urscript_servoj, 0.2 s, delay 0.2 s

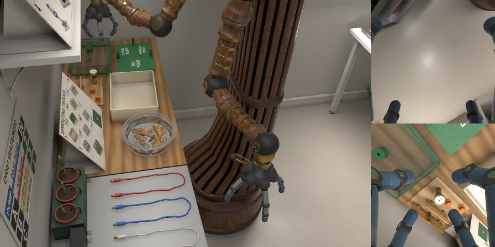R joints -27 33 68 98 -33 -109 -139, 612 -445 1036, 0 0 -100, 0 100 0, 88, tips 0 -54 179, 54 0 179, 0 54 179, -54 0 179. L joints -28 13 125 111 -11 -103 -10, 103 643 915, 0 0 -100, 0 -100 0, 195, tips 0 110 179, 110 0 179, 0 -110 179, -110 0 179. Torso joints 609. Base. Camera 582 1461 2138, -17 -71 -69, -98 21 2
servoj([-0.4722, 0.5821, 1.1931, 1.7113, -0.5680, -1.8944, -2.4265]) # right
rq_move(140) # right
set_thumb([0.000, -0.054, 0.179]) # right
set_index([0.054, 0.000, 0.179]) # right
set_middle([0.000, 0.054, 0.179]) # right
set_ring([-0.054, 0.000, 0.179]) # right
servoj([-0.4941, 0.2229, 2.1830, 1.9330, -0.1866, -1.7984, -0.1729]) # left
rq_move(0) # left
set_thumb([0.000, 0.110, 0.179]) # left
set_index([0.110, 0.000, 0.179]) # left
set_middle([0.000, -0.110, 0.179]) # left
set_ring([-0.110, 0.000, 0.179]) # left
set_torso([0.609])
set_base([0.000, 0.000, 0.0000])

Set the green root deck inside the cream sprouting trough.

servoj([-0.4679, 0.5751, 1.1803, 1.7030, -0.5609, -1.8916, -2.4529]) # right
set_index([0.054, 0.000, 0.178]) # right
set_middle([0.000, 0.054, 0.178]) # right
set_ring([-0.054, 0.000, 0.178]) # right
servoj([-0.4882, 0.2149, 2.1837, 1.9159, -0.1799, -1.7875, -0.1750]) # left
set_base([0.000, -0.001, 0.0027])
